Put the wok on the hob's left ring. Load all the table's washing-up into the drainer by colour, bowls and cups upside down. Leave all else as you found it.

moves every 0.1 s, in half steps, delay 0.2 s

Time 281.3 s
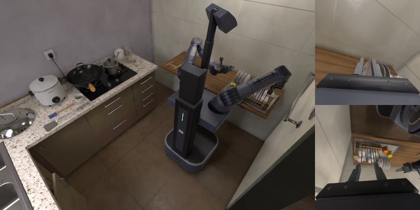C546 R679689467527584548413500549040e592655412 L665720583583521552556461427022e580679615

L429500592478470506500
L417502580478470506500
L411504569476474505500
L404504560474476505500
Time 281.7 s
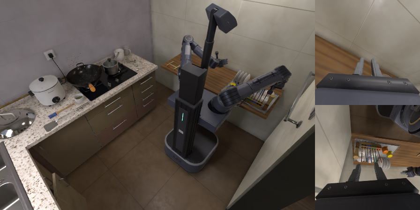C546 R679689467527584548413500549040e592655412 L656720603570532564570454446022e560675618

L401504552474478506500
L398504547474480506500
L396506541474480506500
L393506540474480506500
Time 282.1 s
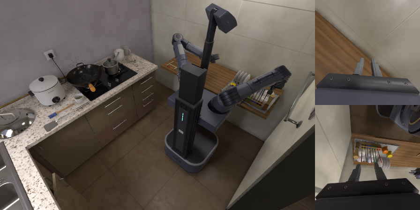C546 R679689467527584548413500549040e592655412 L636721617555547568581450469022e536669614

L392506535474480506500e402474427
L391506533473478508500e411482428
L390508530471478507500e420490428
L388508530472478506500e423500429
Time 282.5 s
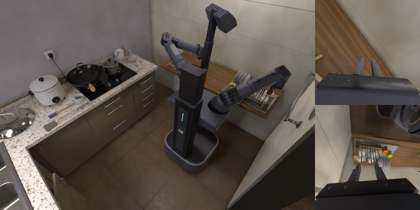C546 R679689467527584548413500549040e592655412 L611722628541565564587450495022e512662600

L392506527474480506500e435512438
L390508526473480508500e444518447
L390508526471480507500e452522454
L390510526471478507500e461520462
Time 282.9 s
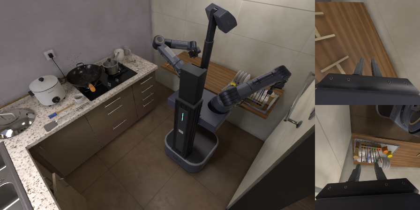C546 R679689467527584547413500549040e592655412 L587724634528579554588456518022e496662585

L392512525474478506500
L392516525474480506500
L394518525473480508500
L397524524473480508500
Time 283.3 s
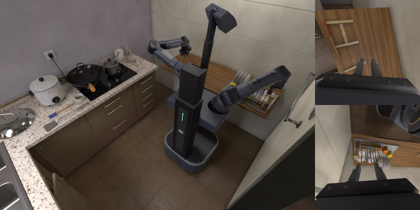C546 R679689467527584547413500549040e592655412 L566725639518589541586465538022e487666576

L398530523473480508500e492518503
L400540521473478508500
L407550520474478506500
L425560514474480506500
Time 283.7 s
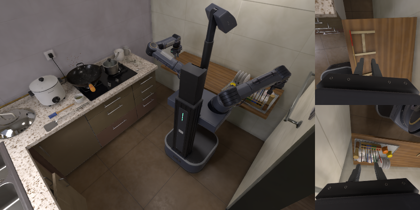C546 R679689467527584548413500549040e592655412 L540731645508597522579481558022e484670574

L449566509478484506500
L472564504487490505500e500536526
L491552501492494503500
L500526500
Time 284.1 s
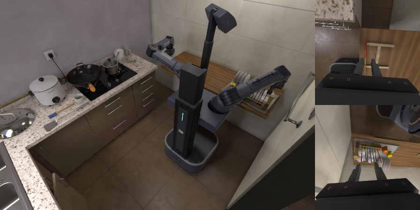C546 R679689467527584548413500549040e592655412 L524744649502600503570497571022e484675580

hold
hold
L503498499
hold
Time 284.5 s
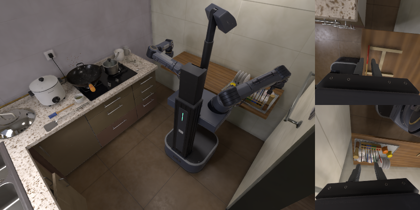C546 R679689467527584547413500549040e592655412 L522751649500600499568500573022e484680582

hold
L503498499
L503498497
hold
hold
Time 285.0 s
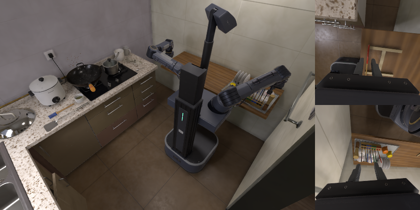C546 R679689467527584547413500549040e592655412 L522751649500600500568500573022e484680582

hold
L502512501
L504526502502500501500
L503534499
L501534498
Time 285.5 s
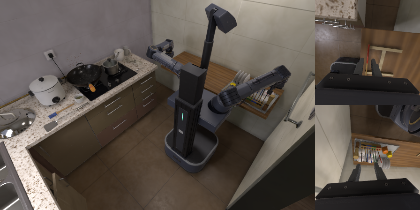C546 R679689467527584547413500549040e592655412 L523752649500600500568500573022e484680582

L503530499
L503524499
L501514498
hold
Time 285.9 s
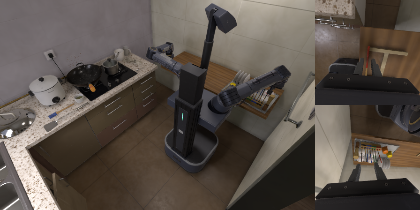C546 R679689467527584547413500549040e592655412 L523759649500600500568500573022e483683583

hold
L500498500500500500478
hold
hold
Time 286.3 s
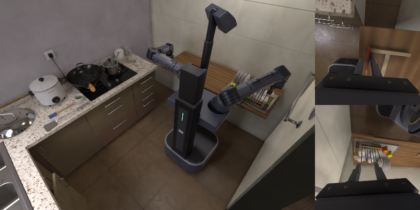C546 R679689467527584547413500549040e592655412 L523761649500600500568500573022e483684584

hold
hold
hold
hold
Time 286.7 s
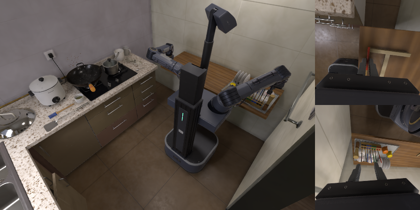C546 R679689467527584547413500549040e592655412 L523761649500600500568500573009e483684584

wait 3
L503468499502502501500e499490493
L504436500504504500500
L516412498513512495500
L529406497519520491500
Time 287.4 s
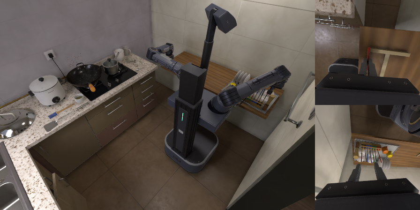C546 R679689467527584547413500549040e592655412 L523759649500600501569499573004e483684583

L551406493524524488500e493466460
L571414486526526489500e494476467
L586426481526526489500e495482474
L597436480525526487500e498488484
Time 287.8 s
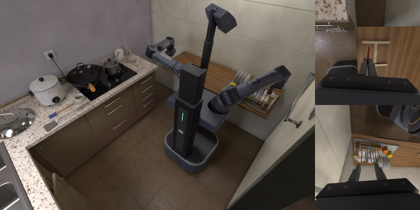C546 R679689467527584547413500549040e592655412 L529739648507599514577486562004e482674575

L602450477525526487500e502494496
L608458475526526489500e504498506
L610466474526524489500
L610470474525524487500
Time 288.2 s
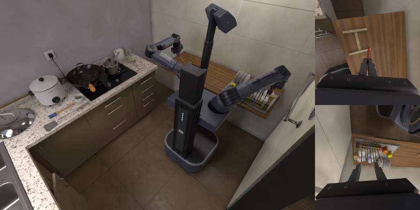C546 R679689467527584547413500549040e592655412 L549725643520593530585469541004e482671572

L611476472525526487500
L615480472527528487500
L616482470526526489500
L614484471526526489500e537486546
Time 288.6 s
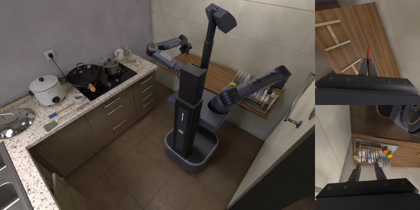C546 R679689467527584547413500549040e592655412 L573719638534584543588455518004e484670576

L616486470527526487500e543488553
L613486469527526487500e551486554
L614484465527526487500e561488558
L610484463524526488500e567498562
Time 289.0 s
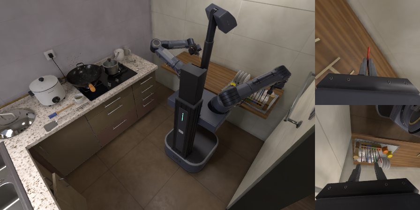C546 R679689467527584547413500549040e592655412 L598715631550571550584447491004e493666586

L613484458526526489500e574510572
L605484455526524489500e579522572
L606484447527526487500
L602484441527526487500
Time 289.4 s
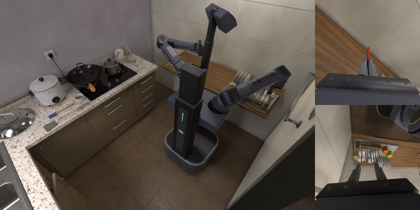C546 R679689467527584547413500549040e592655412 L622712623565556551575445464004e508665599

L595484433527526487500
L590482423526526489500
L579482414526526489500
L569484405524524488500
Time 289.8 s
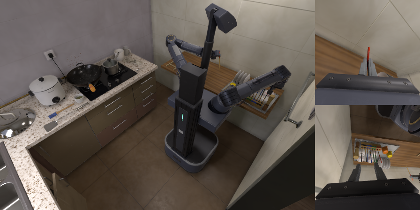C546 R679689467527584547413500549040e592655412 L645709610579540546561448440004e528672613

L555484397524524488500
L541486391526524489500
L523486386526526489500
L511488385524526488500
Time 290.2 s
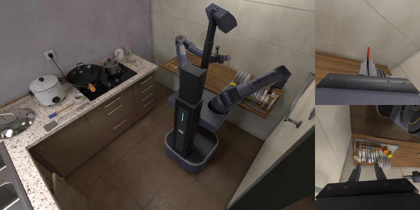C546 R679689467527584547413500549040e592655412 L659706592589526538546455424004e550676619

L507490384524524488500
L506490381524524488500
L511492379526526489500
L515496381526526489500
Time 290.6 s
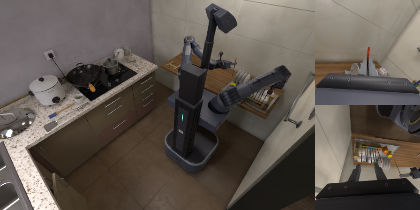C546 R679689467527584547413500549040e592655412 L664703565597511523525470408004e570677617

L523500382526526489500
L532504386524524490500
L541508402516516494500
L544512419510510496500
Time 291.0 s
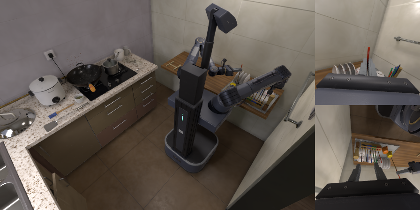C546 R679689467527584547413500549040e592655412 L666702542600501507507485401004e593678608

L543514438
L535512458
L519506480
hold
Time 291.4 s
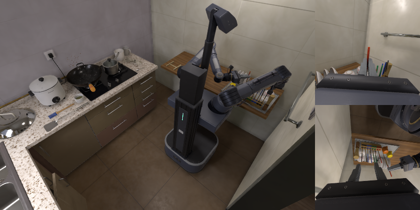C546 R680689467527584547413500549040e592655412 L677705520600496496496497400004e610681596

hold
hold
hold
hold
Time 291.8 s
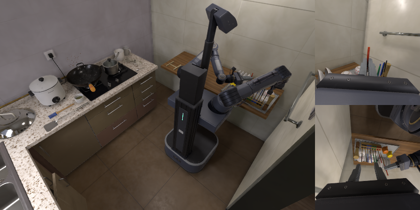C546 R680689467527584547413500549040e592655412 L679706517600496496496497400004e613682593

L496498500
L495498502
hold
hold
hold
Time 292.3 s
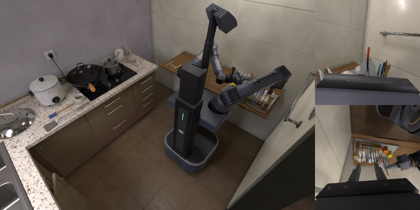C546 R680689467527584548413500549040e592655412 L679705518600496496496496400004e613682593

L498508499
L498518499
L500526500
L499528502
L497526501500502500500
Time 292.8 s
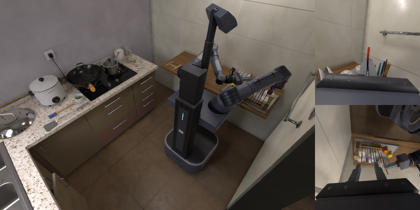C546 R680689467527584548413500549040e592655412 L679708517600496496496496400004e613684593

L498522499
L498518499
L497514501
hold
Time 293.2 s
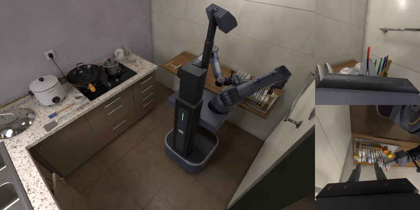C546 R680689467527584547413500549040e592655412 L679713518600496495495497400004e615688593

hold
hold
L501514498502500501500
L502530496503498503500
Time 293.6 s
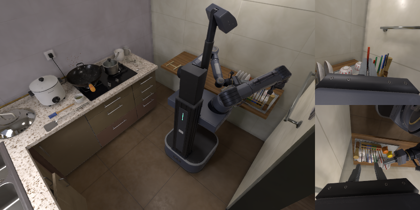C546 R680689467527584548413500549040e592655412 L679715518600496495495496400004e615690593

L502536494505498504500
L502536494505500504500
L502530496
L501524498501500503510
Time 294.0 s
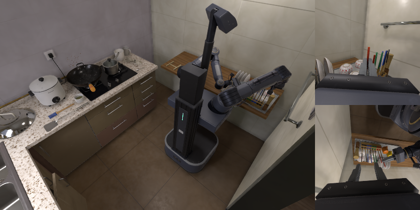C546 R680689467527584547413500549040e592655412 L680721517600498496496499400004e617692591

L500512500
Le502494496
hold
hold
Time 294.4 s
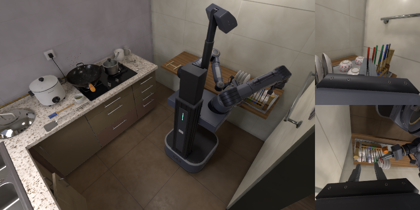C546 R680689467527584547413500549040e592655412 L680726516600500496496500400004e619695590

hold
hold
hold
L470498500500504500500
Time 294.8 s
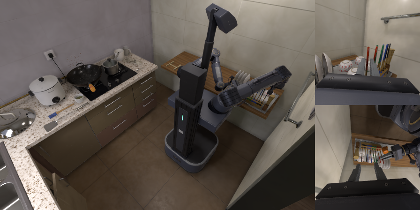C546 R680689467527584548413500549040e592655412 L680726516600500496496500400014e619695590

L444492505500508500500
L437470522501510498500
L448446537501512498540
L474428548500514500540
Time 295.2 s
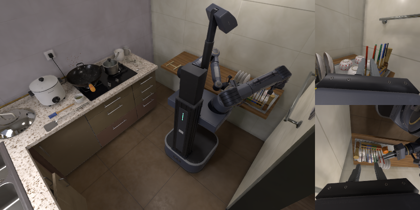C546 R680689467527584548413500549040e592655412 L676726516600500494494500400014e617694592

L499420554500514500540e382406560
L508418553500514500540
L508426549500512500540
L505440539500510500535
